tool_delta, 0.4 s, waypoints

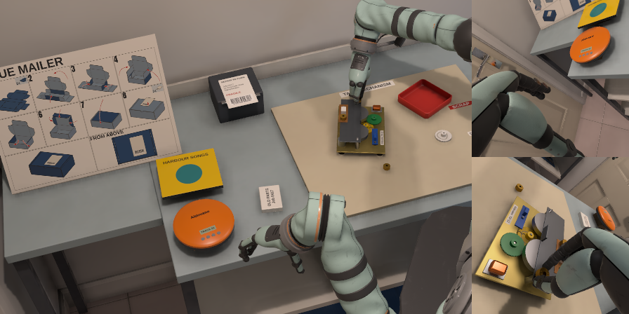R 211 1156 1312, 0 100 1, -46 1 -89, 4, tips 13 28 105, 13 51 105, 5 38 52. L -16 1028 740, 0 100 0, 92 0 -40, 81, tips 13 10 103, 18 -89 104, 3 -89 105. Base. Camera 1222, -6 71 70, 100 8 0

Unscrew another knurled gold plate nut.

R499501500500500503499t500501500i500500501m500500500 L499500500500500500500 B500500500
